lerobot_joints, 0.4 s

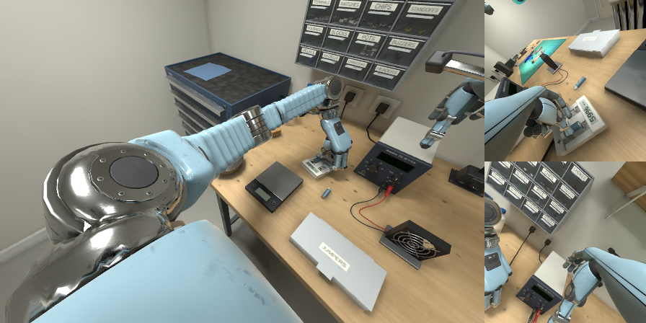R joints 84 40 -46 104 45 -99 66, 598 -17 274, 0 0 -100, 100 0 0, 108, tips 16 23 126, 25 155 127, 7 155 127, -11 156 122, -28 156 103. L joints 64 33 -26 50 80 -95 -83, 598 146 39, 8 28 -96, 17 94 29, 25, tips 17 -69 126, 26 -110 127, 7 -111 126, -9 -63 67, -21 -61 59. Torso joints 389. Camera 100 58 485, 45 49 -75, 73 -68 0
{"right_j1.pos": 84.0, "right_j2.pos": 39.8, "right_j3.pos": -45.7, "right_j4.pos": 103.9, "right_j5.pos": 44.6, "right_j6.pos": -99.4, "right_j7.pos": 65.6, "right_grip.pos": 100, "right_thumb_x.pos": 16.1, "right_thumb_y.pos": 22.8, "right_thumb_z.pos": 126.3, "right_index_x.pos": 24.9, "right_index_y.pos": 155.3, "right_index_z.pos": 127.3, "right_middle_x.pos": 6.5, "right_middle_y.pos": 155.1, "right_middle_z.pos": 127.3, "right_ring_x.pos": -11.4, "right_ring_y.pos": 155.8, "right_ring_z.pos": 122.5, "right_little_x.pos": -28.0, "right_little_y.pos": 155.9, "right_little_z.pos": 103.0, "left_j1.pos": 64.4, "left_j2.pos": 32.9, "left_j3.pos": -26.3, "left_j4.pos": 49.8, "left_j5.pos": 79.6, "left_j6.pos": -95.3, "left_j7.pos": -83.5, "left_grip.pos": 24, "left_thumb_x.pos": 16.9, "left_thumb_y.pos": -68.6, "left_thumb_z.pos": 126.3, "left_index_x.pos": 25.8, "left_index_y.pos": -110.3, "left_index_z.pos": 127.0, "left_middle_x.pos": 6.7, "left_middle_y.pos": -110.8, "left_middle_z.pos": 125.9, "left_ring_x.pos": -9.5, "left_ring_y.pos": -62.6, "left_ring_z.pos": 67.0, "left_little_x.pos": -21.2, "left_little_y.pos": -60.9, "left_little_z.pos": 58.5, "t1.pos": 389.1}

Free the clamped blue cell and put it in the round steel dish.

{"right_j1.pos": 84.1, "right_j2.pos": 39.7, "right_j3.pos": -45.7, "right_j4.pos": 103.9, "right_j5.pos": 44.6, "right_j6.pos": -99.4, "right_j7.pos": 65.6, "right_grip.pos": 100, "right_thumb_x.pos": 16.1, "right_thumb_y.pos": 22.8, "right_thumb_z.pos": 126.3, "right_index_x.pos": 24.9, "right_index_y.pos": 155.3, "right_index_z.pos": 127.3, "right_middle_x.pos": 6.6, "right_middle_y.pos": 155.1, "right_middle_z.pos": 127.3, "right_ring_x.pos": -11.4, "right_ring_y.pos": 155.8, "right_ring_z.pos": 122.5, "right_little_x.pos": -28.0, "right_little_y.pos": 155.9, "right_little_z.pos": 103.0, "left_j1.pos": 64.8, "left_j2.pos": 32.9, "left_j3.pos": -26.2, "left_j4.pos": 49.1, "left_j5.pos": 79.7, "left_j6.pos": -95.8, "left_j7.pos": -83.6, "left_grip.pos": 33, "left_thumb_x.pos": 16.8, "left_thumb_y.pos": -63.2, "left_thumb_z.pos": 127.1, "left_index_x.pos": 25.8, "left_index_y.pos": -116.3, "left_index_z.pos": 127.0, "left_middle_x.pos": 6.7, "left_middle_y.pos": -116.4, "left_middle_z.pos": 126.6, "left_ring_x.pos": -9.6, "left_ring_y.pos": -63.0, "left_ring_z.pos": 67.2, "left_little_x.pos": -20.2, "left_little_y.pos": -60.7, "left_little_z.pos": 58.9, "t1.pos": 388.9}
